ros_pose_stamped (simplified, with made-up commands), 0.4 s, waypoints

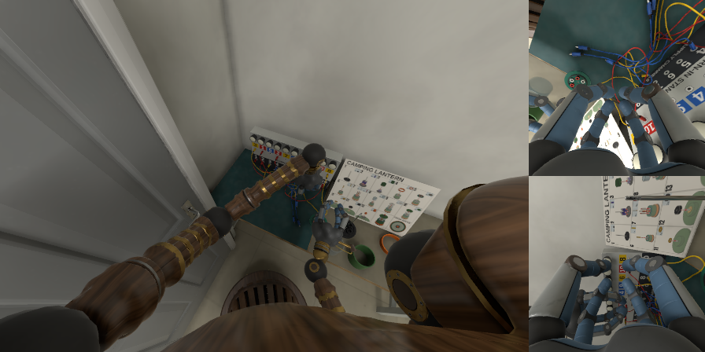R 389 -385 215, 80 -60 0, 42 57 -71, 36, tips 0 -27 179, 27 0 179, 0 28 179, -28 0 179. L 528 -295 203, 14 -11 -98, 66 75 1, 19, tips 0 19 179, 19 0 178, 0 -19 179, -20 0 179. Base. Head -10 54. Camera 105 -16 945, 57 -10 -81, -18 -98 0
right_pose: {position: {x: 0.3894, y: -0.3852, z: 0.2148}, orientation: {x: -0.051, y: 0.706, z: -0.460, w: 0.535}}
right_gripper: {position: 0.0360}
right_thumb: {thumb_x: 0.0000, thumb_y: -0.0274, thumb_z: 0.1788}
right_index: {index_x: 0.0272, index_y: -0.0004, index_z: 0.1789}
right_middle: {middle_x: 0.0000, middle_y: 0.0281, middle_z: 0.1793}
right_ring: {ring_x: -0.0279, ring_y: -0.0003, ring_z: 0.1787}
left_pose: {position: {x: 0.5278, y: -0.2954, z: 0.2028}, orientation: {x: 0.353, y: 0.932, z: -0.028, w: 0.083}}
left_gripper: {position: 0.0190}
left_thumb: {thumb_x: 0.0000, thumb_y: 0.0194, thumb_z: 0.1789}
left_index: {index_x: 0.0190, index_y: -0.0001, index_z: 0.1784}
left_middle: {middle_x: 0.0004, middle_y: -0.0193, middle_z: 0.1785}
left_ring: {ring_x: -0.0198, ring_y: -0.0001, ring_z: 0.1790}
base: {forward: 0.0000, left: 0.0000, turn_left: 0.000}
head: {pan: -0.183, tilt: 0.948}

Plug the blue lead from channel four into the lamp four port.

right_pose: {position: {x: 0.3894, y: -0.3851, z: 0.2149}, orientation: {x: -0.052, y: 0.706, z: -0.461, w: 0.536}}
right_gripper: {position: 0.0361}
right_index: {index_x: 0.0274, index_y: -0.0004, index_z: 0.1789}
right_middle: {middle_x: 0.0000, middle_y: 0.0282, middle_z: 0.1792}
right_ring: {ring_x: -0.0280, ring_y: -0.0003, ring_z: 0.1787}
left_pose: {position: {x: 0.5159, y: -0.3086, z: 0.0719}, orientation: {x: 0.444, y: 0.893, z: 0.020, w: 0.063}}
left_index: {index_x: 0.0194, index_y: -0.0001, index_z: 0.1788}
left_middle: {middle_x: 0.0004, middle_y: -0.0200, middle_z: 0.1786}
base: {forward: 0.0001, left: -0.0001, turn_left: 0.000}
head: {pan: -0.182, tilt: 0.947}
